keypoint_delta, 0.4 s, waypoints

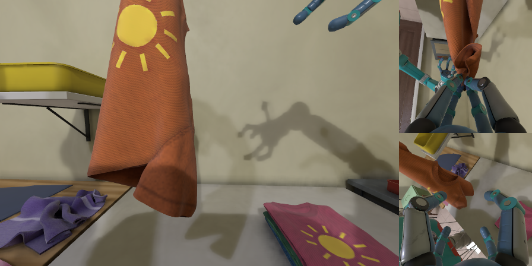R 162 -172 234, -69 67 29, 66 74 -15, 86, tips 0 -49 123, 50 0 123, 0 50 123, -50 0 123. L -89 -303 240, 73 65 23, -62 48 61, 1, tips 0 4 122, 8 0 127, 0 -10 125, -6 0 127. Base. Head 3 6. Camera 301, 0 10 99, 100 0 0

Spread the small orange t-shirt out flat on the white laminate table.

R530533489496481510487497498t500499500i500500500m500500500r500500500 L503491501503497498498501504t500475480i456500458m500541461r545500457 B500500500 E500501
